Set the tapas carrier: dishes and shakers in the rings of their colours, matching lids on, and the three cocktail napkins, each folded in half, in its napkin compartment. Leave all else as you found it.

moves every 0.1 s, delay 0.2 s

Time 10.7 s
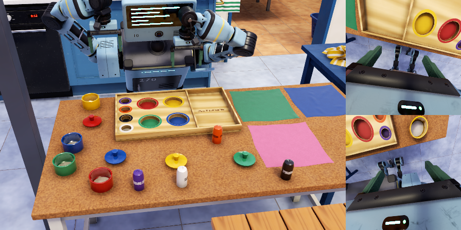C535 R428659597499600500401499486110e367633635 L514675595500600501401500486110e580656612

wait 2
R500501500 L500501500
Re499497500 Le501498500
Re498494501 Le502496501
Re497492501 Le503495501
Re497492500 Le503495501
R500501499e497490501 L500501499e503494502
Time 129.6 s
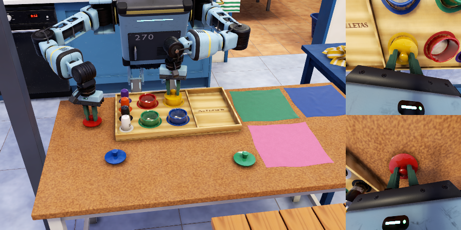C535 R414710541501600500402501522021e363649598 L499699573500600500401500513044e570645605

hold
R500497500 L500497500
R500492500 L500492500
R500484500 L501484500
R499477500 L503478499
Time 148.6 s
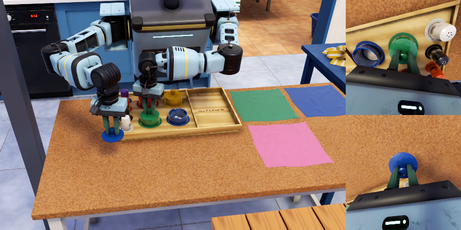C535 R446685486500600500401500513021e393640541 L476699536500600500405500530021e552645549

hold
L500500500500500500523
hold
L500500501
hold
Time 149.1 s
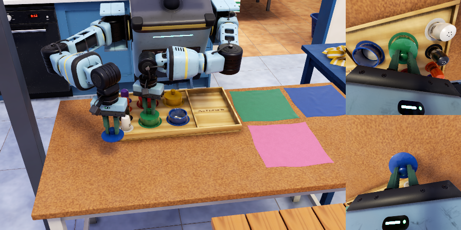C535 R446685486500600500401500513021e393640541 L476699536500600500405500530028e552645549

hold
hold
L500496500
L501491500
L501483500
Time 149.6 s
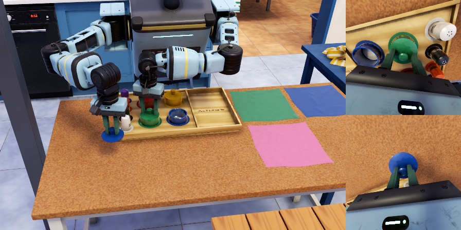C535 R446685486500600500401500513021e393640541 L476698536500600500405500530044e552644549

L503476500
L514471500500499500500
L526472500500498500500
L537482500500496500500
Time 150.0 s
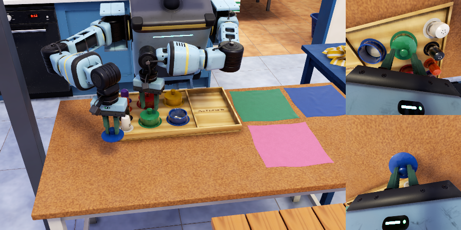C535 R445685486500600500401500513021e393640541 L478688536500600500404500530044e555640549

L543493500501496500500e540496502
L545499500501496500500
L545500501500496500500
R503499503 L545501501500496499500
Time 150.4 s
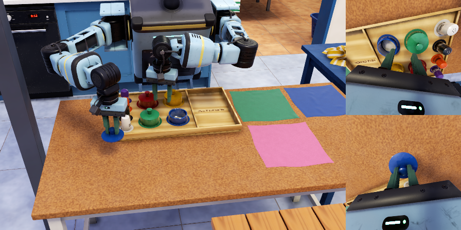C535 R446686486500600500401500513021e393640541 L494683536500600500403500525044e572638550

R507499506500499500500 L546501500500495499500
R512499511500498500500 L546501500500495500500
R518499517500497500500 L546501501501496500500e541499518
R526500523500496500500 L546501501501496499500
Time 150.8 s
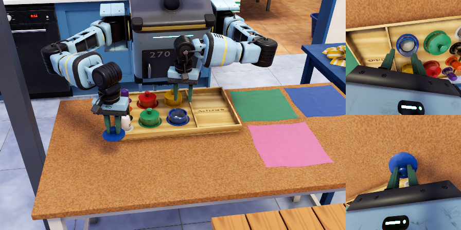C535 R448685488500600500401500512021e393640541 L514684536500600499402500518044e591640555

R531499528500496500500 L546500500500496499500
R533500530501495500500 L545501501500496500500
R534499530501495500500 L545500501500496500500
R534499530500495500500 L546501500500496500500
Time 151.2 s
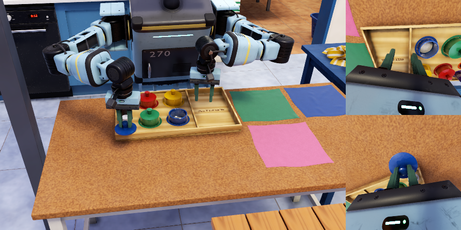C535 R461685500500600500400500505021e397641539 L536684537500600500401500511044e608640565

R533499530500495500500 L546501500500496500500
R533499530501495500500 L545501501501496499500e528498529
R533499530500495500500 L545500501501495499500e525497529
R533499529500495500500 L545500500500495500500e523499530
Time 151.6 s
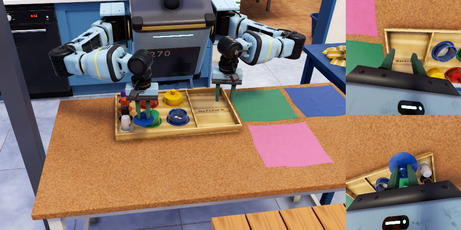C535 R477685513500600500400500498021e405641536 L557684537500600500400500505044e622640577

R534499530500495500500e526496493 L546501500500496500500e522500531
R534499530500495500500 L546501501500496499500
R533500530500496499500 L545500501500496499500
R530506531501497499500 L546501500500496500500
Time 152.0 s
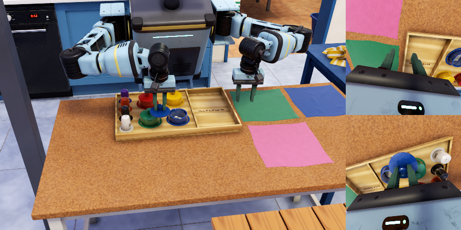C535 R492684526500600499400500490021e417640532 L577685537500600500400500498044e631640591

R526511530 L546501500500496500500
R518517522 L545501501500495499500
R509521511 L544500501500495499500
R503517503 L537500500500497500500
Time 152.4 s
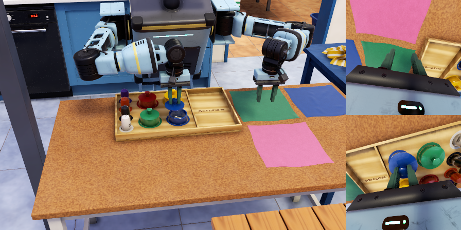C535 R502688537500600500401500487021e428643531 L595685537500600500400500493044e637640603

R500511500 L529500500500498500500
R500505500 L520500500500498500500
L512500500
L505500500
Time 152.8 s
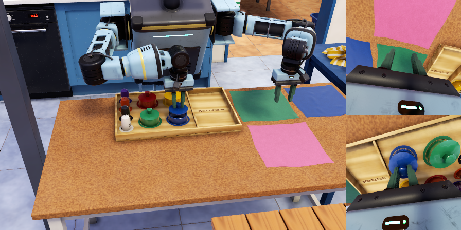C535 R504695539500600500401500488021e428646531 L610685537499600500401500488044e638640608

hold
hold
hold
R500500499
R500501499
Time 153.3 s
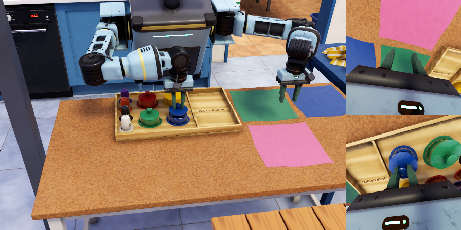C535 R504695539500600500401500488021e428646531 L612685537500600500401500487044e639640609

R499502499
R499502500
R499502500
R500502500
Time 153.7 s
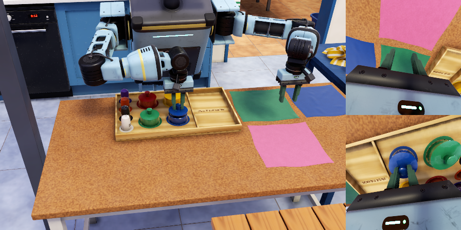C535 R503695539500600500401500488021e428647531 L612685537500600500401500487044e639640609

R500503500
R500504500
R500504500
R500503500
